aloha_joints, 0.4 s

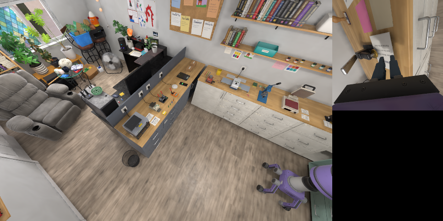R joints 14 19 -16 22 -38 -4 -36, 753 22 171, 66 7 -75, -75 -5 -66, 16. Torso joints 134. Base. Camera -1123 1422 1501, 45 34 -83, 61 -79 0
[0.249, 0.336, -0.273, 0.375, -0.657, -0.070, -0.621, 0.17, 0.134, 0.000, 0.000, 0.000]

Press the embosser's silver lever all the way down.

[0.068, 0.329, -0.094, 0.375, -0.852, -0.028, -0.617, 0.14, 0.134, 0.000, 0.000, 0.000]
